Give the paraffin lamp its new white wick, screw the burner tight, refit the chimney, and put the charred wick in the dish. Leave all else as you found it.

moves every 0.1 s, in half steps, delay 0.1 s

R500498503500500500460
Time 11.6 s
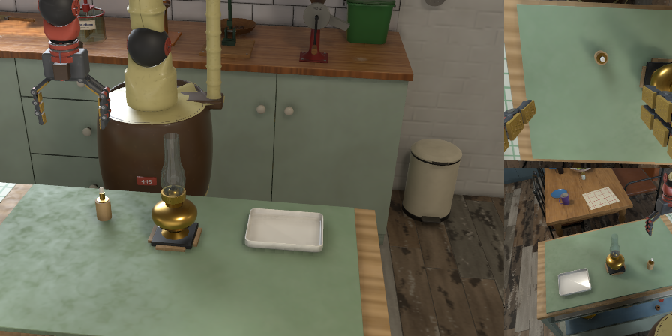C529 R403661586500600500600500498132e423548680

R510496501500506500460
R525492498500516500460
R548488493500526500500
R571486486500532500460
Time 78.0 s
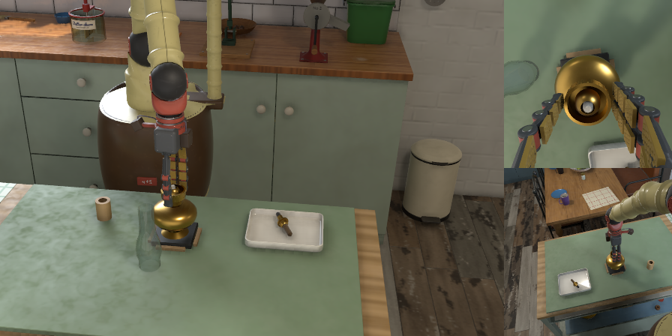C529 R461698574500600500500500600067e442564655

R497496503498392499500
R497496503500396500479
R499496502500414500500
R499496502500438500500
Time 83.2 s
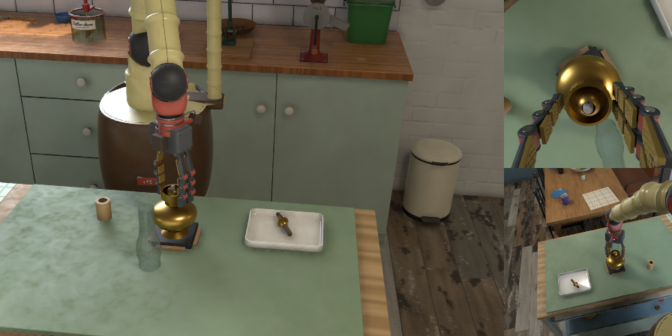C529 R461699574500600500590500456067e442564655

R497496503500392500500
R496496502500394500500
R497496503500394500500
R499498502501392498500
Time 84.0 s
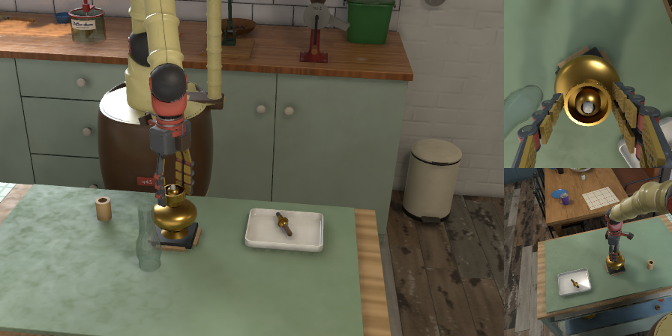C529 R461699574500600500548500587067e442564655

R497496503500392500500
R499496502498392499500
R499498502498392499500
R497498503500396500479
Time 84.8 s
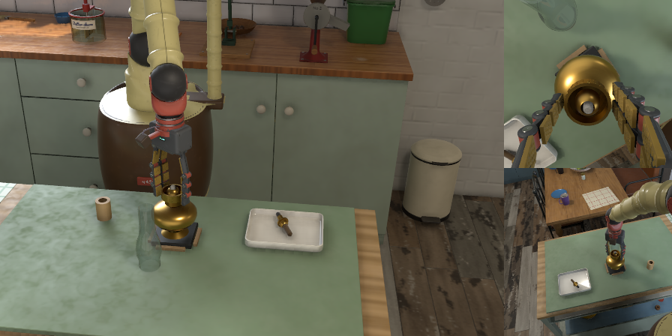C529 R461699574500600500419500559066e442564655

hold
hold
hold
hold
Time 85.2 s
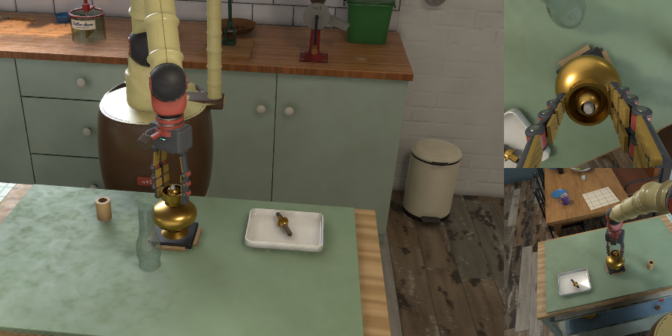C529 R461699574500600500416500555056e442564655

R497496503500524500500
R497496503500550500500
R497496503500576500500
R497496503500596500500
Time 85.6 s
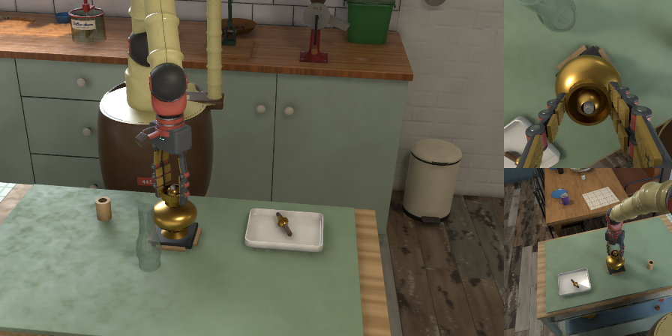C529 R461699574500600500427500569055e442564655

R497496503500606500500
R497496503500608500500
R497496503500608500500
R497496503500608500500
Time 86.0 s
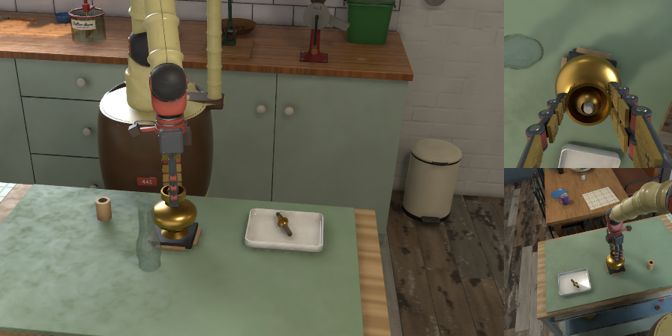C529 R461699574500600499495501600055e442564655

R497496503500608500500
R497496503500608500500
R497496503500608500500
R497496503500608500500
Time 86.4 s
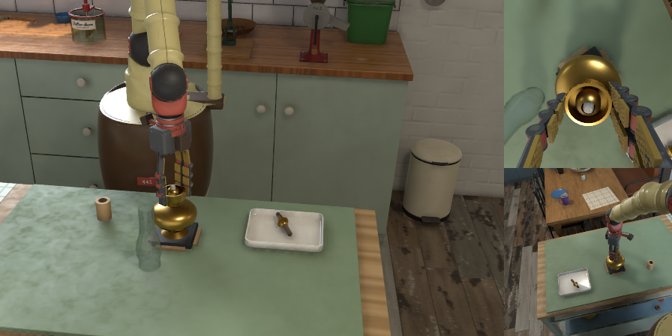C529 R461699574500600499576501566055e442564655

R497496503500608500500
R499496502500608500500
R499496502500608500500
R499496502500608500500
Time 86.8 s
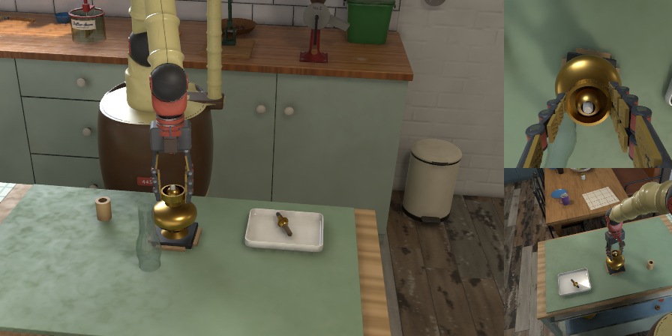C529 R461699574500600500600500501055e442564655

R499496502500608500500
R499496502500608500500
R499496502500608500500
R499496502500608500500
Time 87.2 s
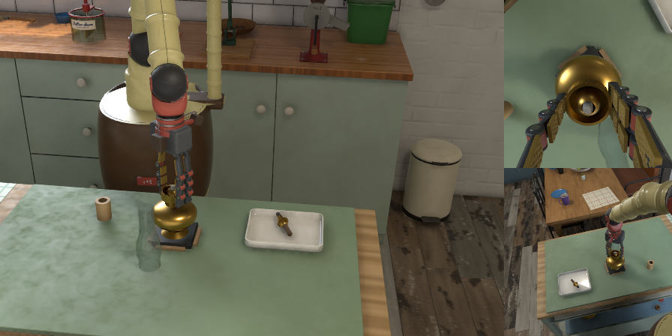C529 R461699574500600500562500421055e442564655

R499496502500608500500
R499496502500608500500
R497496503500608500500
R497496503500608500500
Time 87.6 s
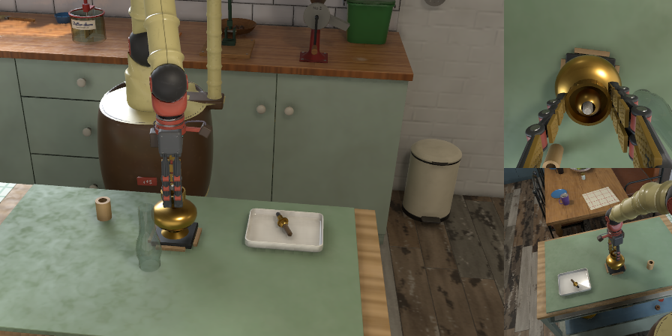C529 R461699574500600500496500400055e442564655

R497496503500608500500
R497496503500604500512
R497496503500586500500
R497496503500558500500
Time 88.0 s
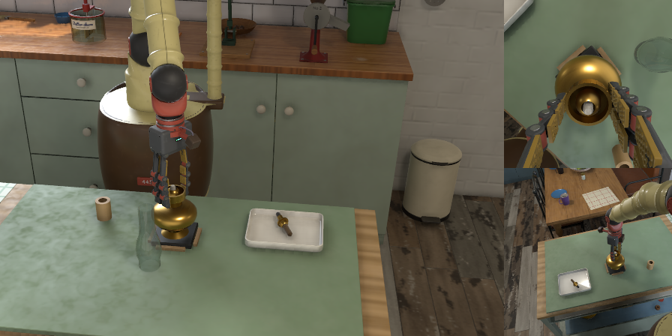C529 R461699574500600500420500440055e442564655

R497496503500510500500
R497496503500466500500
R499498502500428500500
R499498502500404500500
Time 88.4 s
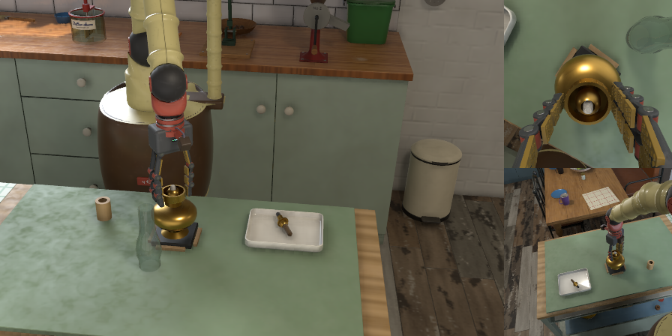C529 R461699574500600500418500443067e442564655

R499498502500396500500
R499496502500396500500
R497496503501394498500
R497496503501394498500
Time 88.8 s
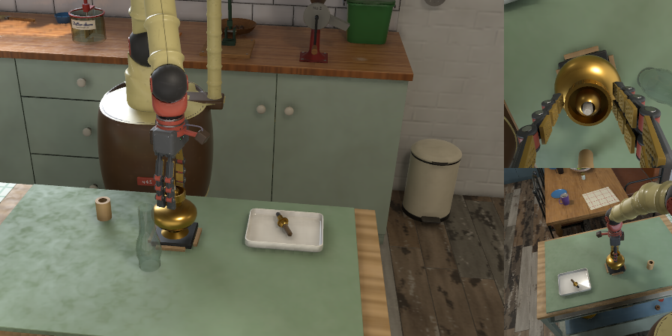C529 R461699574499600500478500403067e443564655

R496496502498396499500
R499496502498396499500
R497496503500394500500
R499498502500394500500
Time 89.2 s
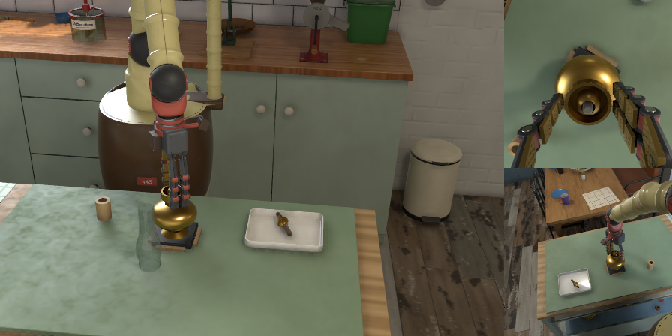C529 R461699574500600500562500421067e442564655

R499498502500396500500
R497496503500396500500
R497496503500394500500
R497496503500394500500
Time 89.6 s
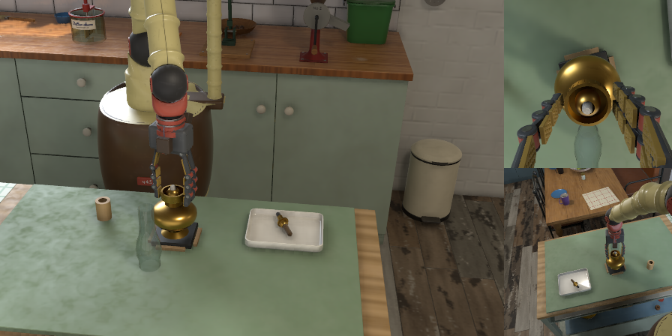C529 R461699574500600500598500479067e443564655

R499496502500396500500
R499496502500396500500
R497498500500394497500
R497498503500394497500
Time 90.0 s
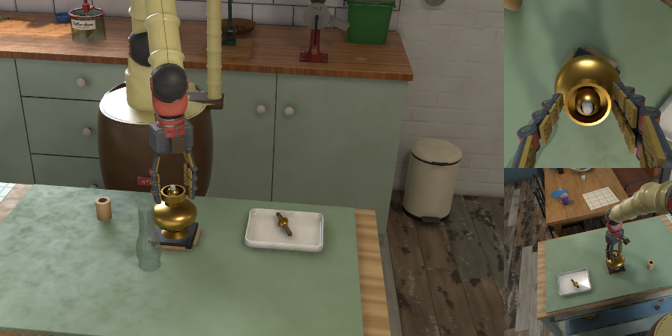C529 R461699574499600500584501554067e443564655

R497496503500396500500
R499496502499396502500
R499496502498394499500
R497496503500394500500
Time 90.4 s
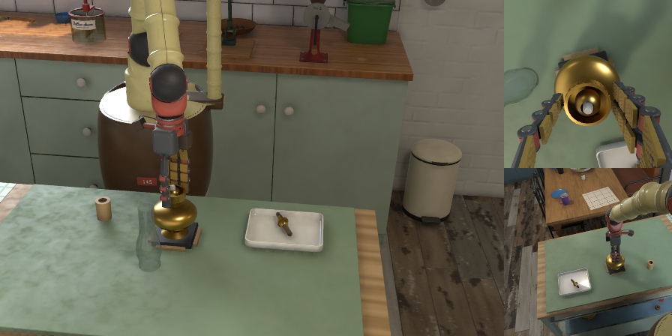C529 R461699574500600500511500599067e442564655

R497496503500396500500
R499498502500396500500
R499498502498396499500
R499496502500398497478
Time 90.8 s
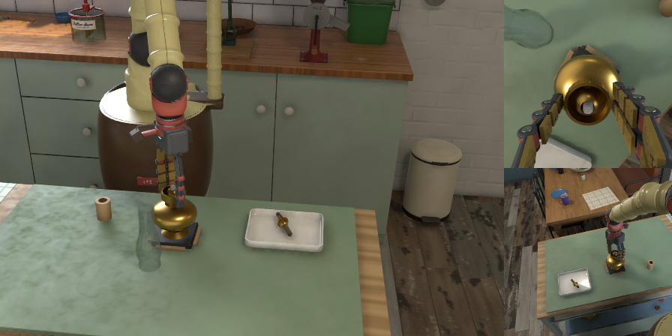C529 R461699574500600500445500584067e442564655

R497496503500416500500
R497496503500440500500
R497496503500468500500
hold
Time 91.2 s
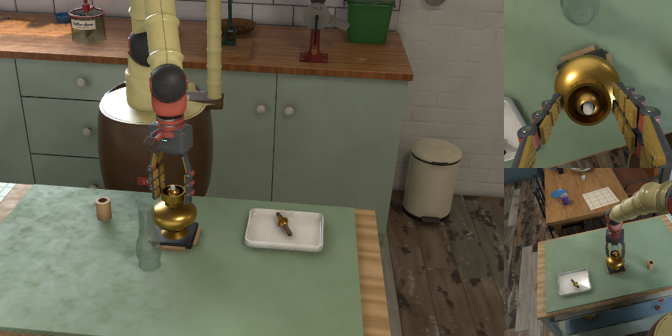C529 R461699574500600500406500533064e442564655

hold
hold
hold
hold
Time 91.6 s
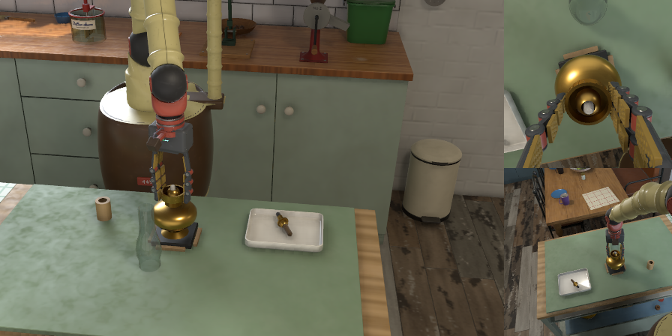C529 R461699574500600500405500531056e442564655

R497498503500522500500
R497498503500548500500
R497500503500576500500
R497500503500598500500
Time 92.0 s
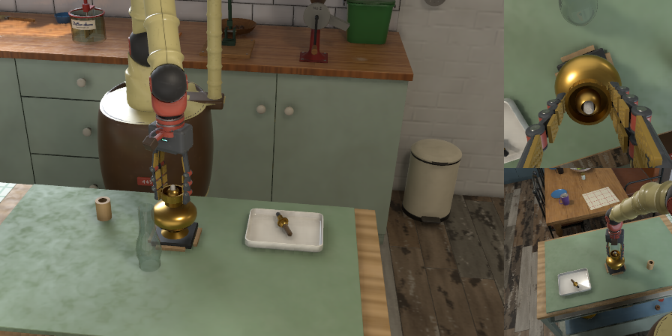C529 R461699574500600500415500553055e442564655

R497500503500608500500
R497500503500608500500
R497500503500608500500
R497500503500608500500
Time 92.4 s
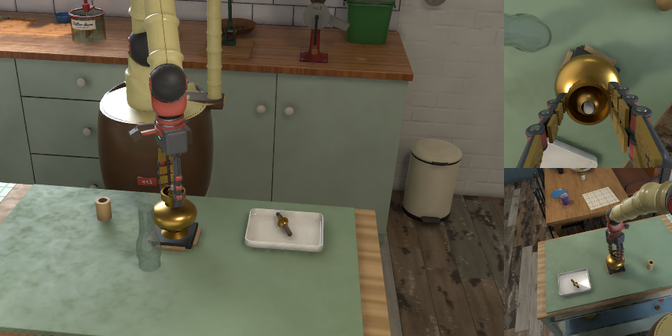C529 R461699574500600500469500595055e442564655

R497500503500608500500
R497500503500608500500
R497500503502608501500
R497500503502608501500
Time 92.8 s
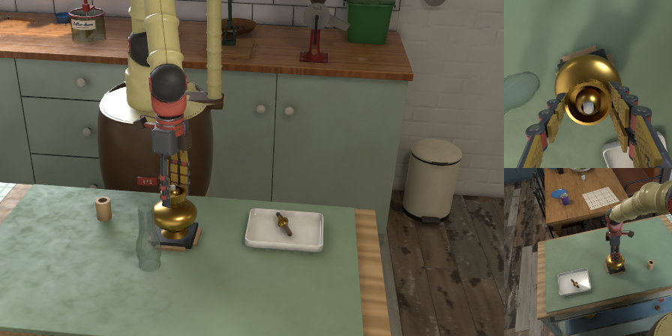C529 R461699574500600500547500588055e442564655

R497500503500608500500
R497500503500610500500
R499500504500610500500
R499500504500608500500
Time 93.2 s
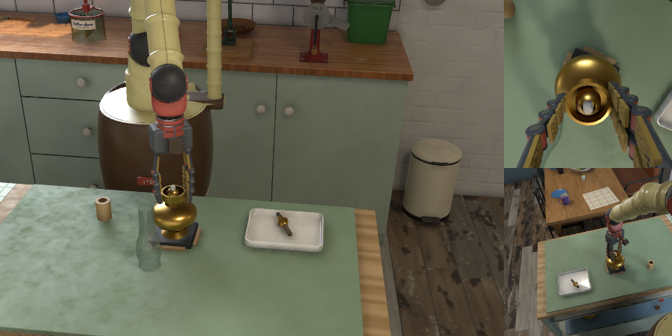C529 R461699574500600500599500517055e442565655

R499500504500608500500
R499500504500608500500
R499500504500608500500
R500500503500608500500
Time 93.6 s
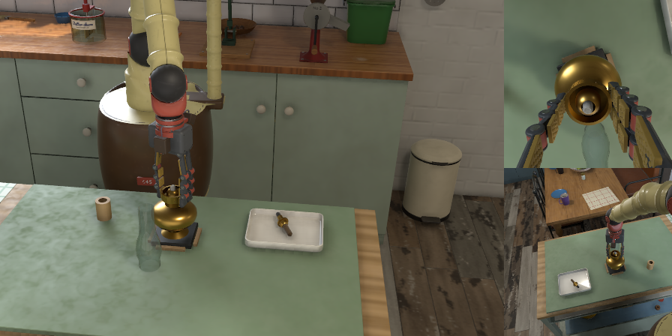C529 R461699574500600500586500449055e442565655

R499500502502608501500
R499500502502610501500
R497500503502612501500
R495500503500612500500
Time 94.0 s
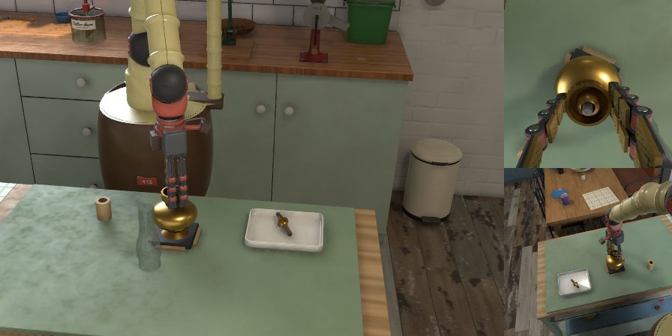C529 R462699574500600500524500403056e443565655

R493500505500616500500
R497498503500610500500
R496498505500592500500
R496498505500566500500
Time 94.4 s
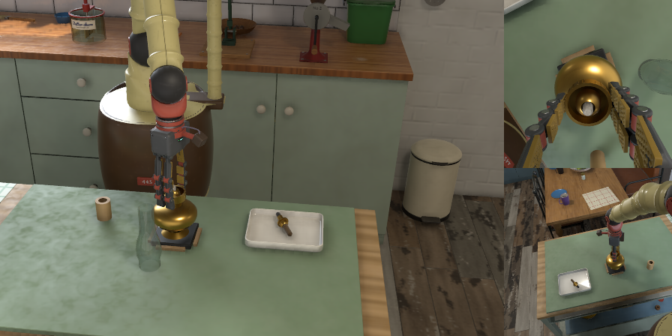C529 R461700574500600500447500415056e442565655

R494498508502540501500
hold
hold
R497498503500504500500
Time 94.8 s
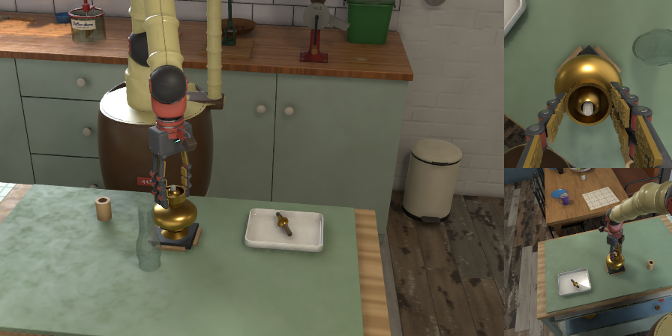C529 R461700574500600500425500434056e442565655

hold
R497498503500504500515
hold
hold
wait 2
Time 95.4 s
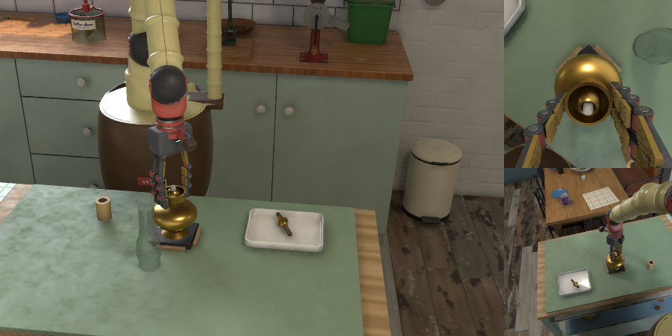C529 R461700575500600501424500435061e442565655

hold
hold
hold
R497478500500498500500
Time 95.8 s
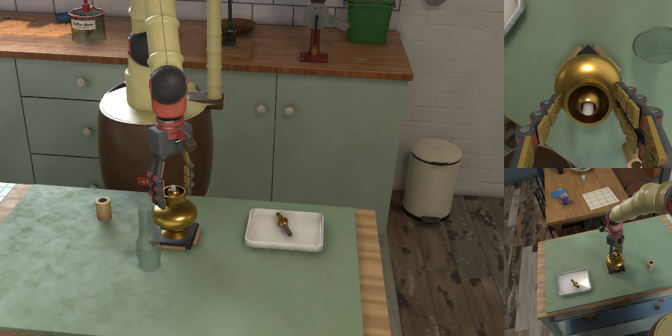C529 R461700574500600500423500436071e442565655

R497458500
R499432502498498499500
R497416500500498500489
R489418478
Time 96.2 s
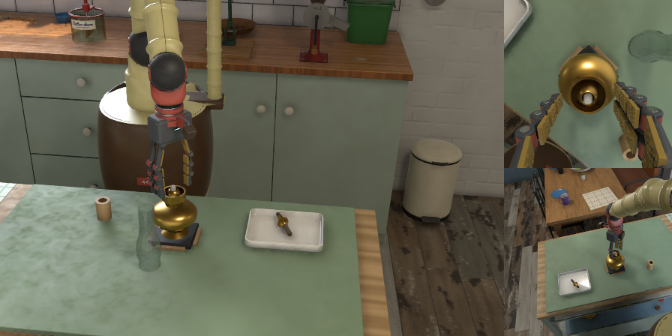C529 R461690574500600500424500435071e442562658

R480440452500502500500
R469470425501506498500
R462490408500508500500
R460504407500506500500
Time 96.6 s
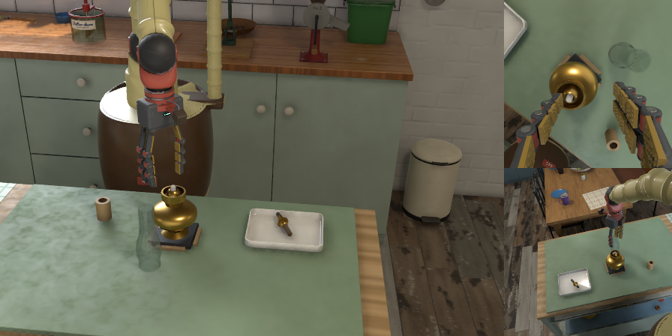C529 R456679559500600501422501437063e439563652

R463508417499506502500
R472508440
R481504461497502500500
R490502484
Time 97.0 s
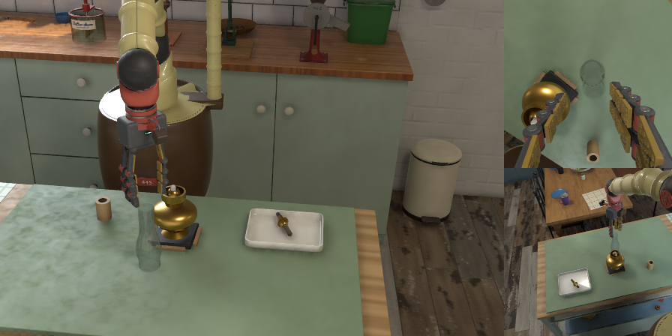C529 R450681546500600501420501439060e438569643

hold
hold
hold
R498512499
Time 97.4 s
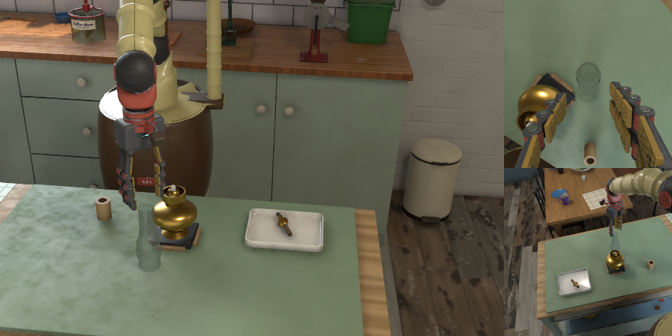C529 R449682544500600500420500440060e438571641

R498530499
R500550500
R499558502500500500467
R497548503
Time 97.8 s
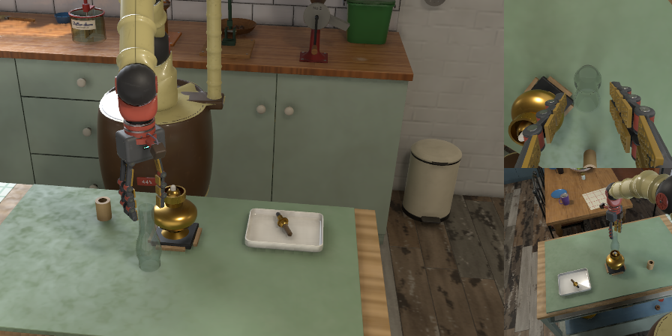C529 R450690544500600501420500440060e438573638

R497528503
R496510505
R498502506
hold
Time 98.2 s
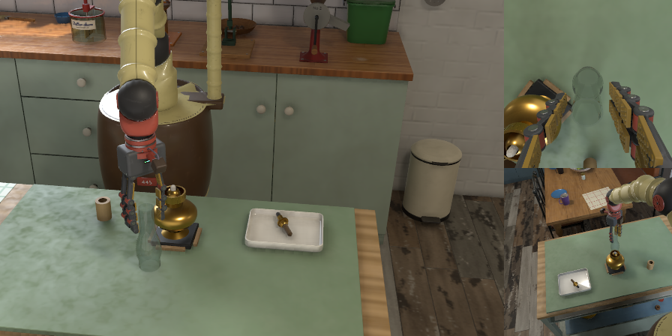C529 R449696544500600501420500440056e438576636

R499496502
hold
Re500498487
hold
